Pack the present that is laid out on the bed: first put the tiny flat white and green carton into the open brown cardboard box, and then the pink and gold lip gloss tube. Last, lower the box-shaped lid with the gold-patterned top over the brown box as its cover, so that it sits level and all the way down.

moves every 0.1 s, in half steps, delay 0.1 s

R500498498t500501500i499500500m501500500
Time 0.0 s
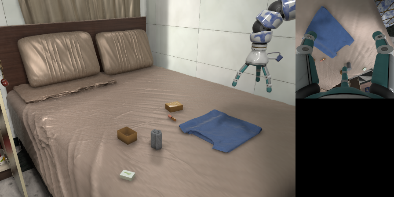C522 R616590507500600500442500418142t500418647i571541647m429541647e679523492

R495496495500504500500t500512500i490494500m510494500
R485494492498508502500e487518504
R466490483496518503500t500510499i491495499m509495499
R445486472493528507500t500507499i491495499m509495499
R428480464493536509500t500506500i490495500m510495500e450524513
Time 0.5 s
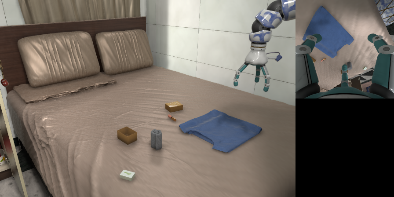C522 R613589505499600498438498422121t500431647i559534647m441534647e676526493

R417478459491542509500t500505500i490494500m510494500e447510517
R411474456490546511500t500506500i489494500m511494500e443498521
R409474455488548511500t500507500i490494500m510494500e445492521
R409472453488548511500t500508500i490494500m510494500e447492517
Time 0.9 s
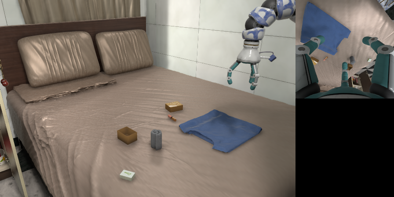C522 R599586499493600495422491438096t500439646i546527647m454527647e667527496

R409474453488548511500t500509500i490494500m510494500e448492513
R409472453488548513500t500509500i490494500m510494500e450488511
R407472453488548513500t500509500i496497500m504497500e449494507
R407472455488548513500t500511500i496498500m504498500e445500505
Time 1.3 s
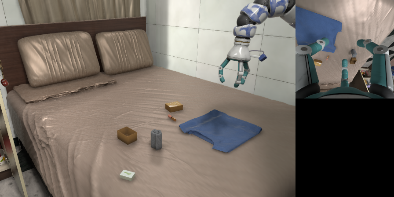C522 R585581492485599491409483462071t500450647i535520647m465520647e658525498

R409472453488548513500i499500500m501500500
R409472455488548513500t500505499i490494498m510494498
R409472455488548513500t500505500i499499500m501499500
R409472453488548513500t500508499i491495498m509495498e438504494
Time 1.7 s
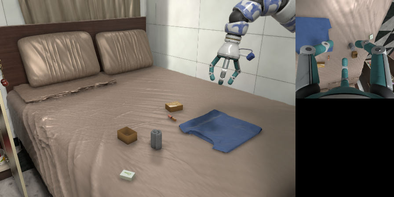C522 R570577485477597490404476488056t500460646i529517646m471517646e648526498

R409472453488548513500t500502501i503502501m497502501e442488496
R409472453490548513500e440484494
R409474453490548513500e437490489
R408476451490548513500e432498483
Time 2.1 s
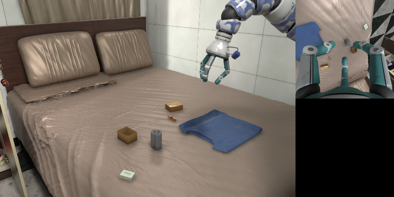C522 R553573478467594492407469519056t500463647i531518647m469518647e638525497

R408478451488548513500e428504478
R408480451488548513500e427508474
R407480453488548513500e425506472
R408482451488548513500e423504470
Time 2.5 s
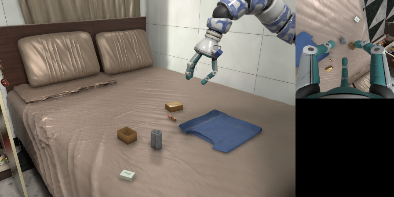C522 R540570472461592495415466541057t500463647i532518647m468518647e625526493

R408480451490548513500e423490470
R408482451490548513500e420490465
R407480453490548513500e417494461
R408482451488548513500e413502454
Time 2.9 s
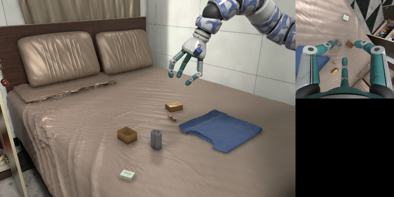C522 R525567464455589501431465564058t500463647i532518647m468518647e612524488

R408482451488548513500
R408482451488548511500
R408482451490548511500
R408480451490548511500
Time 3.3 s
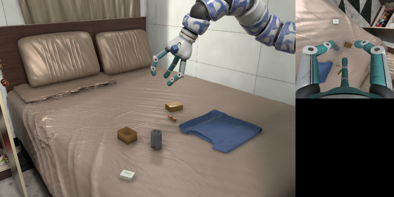C522 R510564458451587508453466581058t500463647i532518647m468518647e597526479

R408480451490548513500e409500427
R412480452490548513500e413498426
R417482455490546511500e417496424
R431484460493538509500e430498432
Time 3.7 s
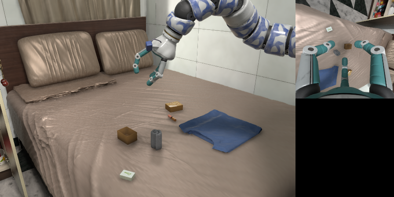C522 R495561451449584516478469593058t500463647i532518647m468518647e583525467

R447486471495530507500e447496446
R466492481497520506500
hold
hold
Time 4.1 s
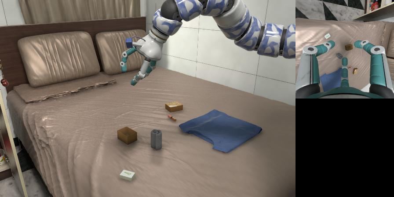C522 R486560446449583522495472596058t500463647i532518647m468518647e576525460

hold
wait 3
R501496496
hold
hold
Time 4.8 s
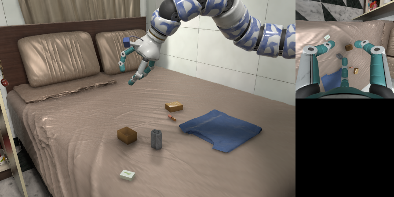C522 R486559446449583522496472596058t500463647i532518647m468518647e576525460

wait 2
R501500496
R500506498e500506500
R500514498e500516500
R502524498e500526502
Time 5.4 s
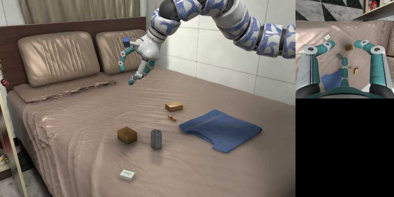C522 R486560446448583522496472596058t500463647i532518647m468518647e576526460

R503532496e498536502
R501542496e498544500
R500550498e500552500
R500560498e502560498
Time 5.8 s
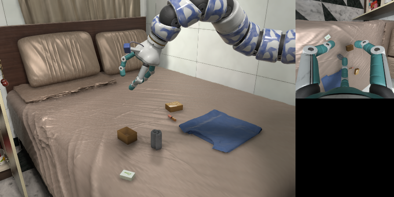C522 R486565446449583522496472596058t500463647i532518647m468518647e576532460

R500568498e504566499
R500568498e502566498
R500564498e502564500
R500560498e500560500
